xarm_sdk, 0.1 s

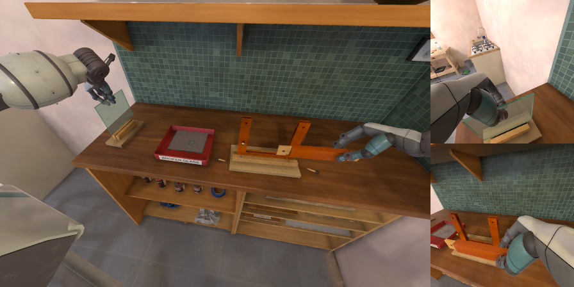R 590 -215 232, -14 55 -82, 97 24 0, 13, tips 21 41 153, 29 74 154, 6 75 154. L 592 792 217, 34 2 -94, 14 -99 3, 0, tips 23 -50 153, 30 -70 154, 6 -70 153. Base. Head 22 43. Camera 114 31 605, 67 27 -69, 37 -93 0
right.set_servo_cartesian([589.8, -215.5, 232.0, 179.9, -34.6, 104.1])
right.set_gripper_position(93)
right.move_thumb(21.2, 41.3, 152.7)
right.move_index(29.1, 74.4, 154.0)
right.move_middle(5.5, 75.0, 153.8)
left.set_servo_cartesian([591.6, 792.2, 217.5, 178.0, -20.0, 8.5])
left.set_gripper_position(0)
left.move_thumb(22.6, -50.3, 152.6)
left.move_index(29.7, -69.8, 153.6)
left.move_middle(6.3, -70.0, 152.6)
base.move(0.0, 0.0, 0.0)
head.move(21.8, 43.3)

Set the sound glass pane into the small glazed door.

right.set_servo_cartesian([589.4, -216.0, 232.3, 179.8, -34.7, 104.1])
right.set_gripper_position(0)
right.move_thumb(26.2, 86.5, 130.7)
right.move_index(29.0, 41.6, 137.2)
right.move_middle(6.6, 57.2, 145.0)
left.set_servo_cartesian([593.4, 765.7, 227.5, 178.0, -20.0, 5.5])
left.move_thumb(22.1, -62.4, 148.5)
left.move_index(29.4, -61.9, 150.6)
left.move_middle(6.5, -65.8, 150.6)
base.move(0.0, 0.2, 0.0)
